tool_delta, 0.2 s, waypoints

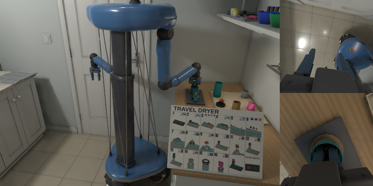R 466 689 1565, 10 97 23, 90 0 -43, 17. L -435 698 1845, 0 100 0, 99 0 -17, 56. Base. Camera 1547, 0 42 91, 100 0 0

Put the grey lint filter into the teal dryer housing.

R505500479500500500501 L500500500 B500500500
